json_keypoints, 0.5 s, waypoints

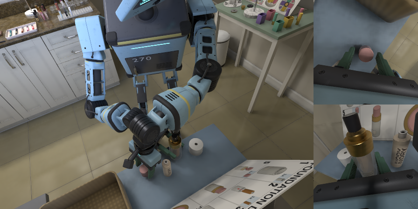R 579 43 45, 63 72 -29, 75 -66 0, 46. L 628 -86 32, 14 -16 -98, -77 -63 0, 56. Base. Camera 943 1 708, -68 -1 -74, 10 99 -11
{"right": {"points": [502.8, -43.8, 79.8, 554.0, 64.1, 45.3, 603.3, 21.0, 45.6]}, "left": {"points": [611.5, -66.2, 149.0, 598.5, -109.7, 31.6, 657.3, -61.5, 31.9]}, "base": [0.0, 0.0, 0.000]}

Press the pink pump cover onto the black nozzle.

{"right": {"points": [502.8, -44.0, 80.0, 557.6, 60.5, 44.9, 599.5, 23.9, 45.3]}, "left": {"points": [612.0, -66.3, 152.8, 620.8, -92.0, 35.5, 636.2, -79.3, 35.5]}, "base": [0.1, -0.1, 0.000]}
